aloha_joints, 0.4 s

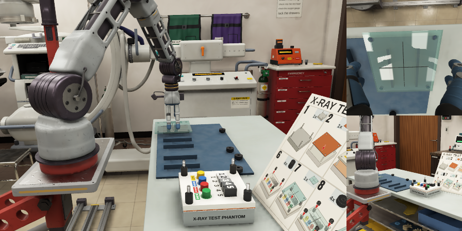R joints -53 37 108 0 35 -36, 603 427 45, 1 0 -100, 2 100 0, 126, tips 19 -93 133, 18 95 133, -18 95 133, -18 -95 133. Torso joints 425. Base. Camera 540 -774 405, 5 96 -26, 100 -6 -3
[-0.917, 0.643, 1.881, -0.006, 0.612, -0.625, 1.00, 0.019, -0.093, 0.133, 0.018, 0.095, 0.133, -0.018, 0.095, 0.133, -0.018, -0.095, 0.133, 0.425, 0.000, 0.000, 0.000]

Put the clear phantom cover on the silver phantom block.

[-0.918, 0.696, 1.886, -0.007, 0.553, -0.625, 1.00, 0.018, -0.086, 0.138, 0.018, 0.082, 0.141, -0.018, 0.081, 0.141, -0.018, -0.082, 0.140, 0.425, 0.000, 0.000, 0.000]
